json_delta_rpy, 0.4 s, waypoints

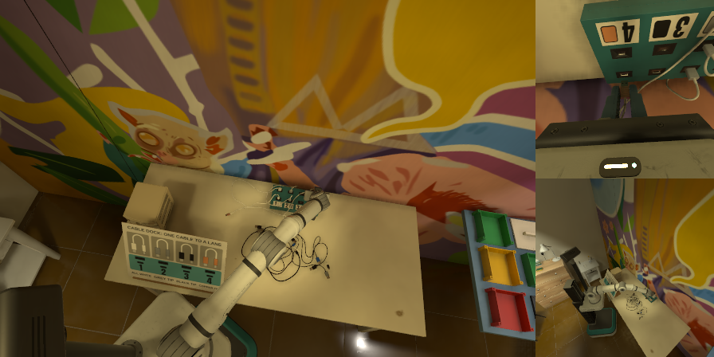R 903 20 817, 50 28 -82, -49 87 0, 14. Base. Camera 173 -166 2194, 41 26 -87, 62 -78 6

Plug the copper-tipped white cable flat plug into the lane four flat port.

{"arm": {"position": {"x": -1.4, "y": 0.1, "z": -11.1}, "rotation": {"roll": -1.9, "pitch": 0.6, "yaw": 0.0}, "grip": 0.00}, "base": {"forward": -0.8, "left": 0.0, "turn_left": 0.0}}
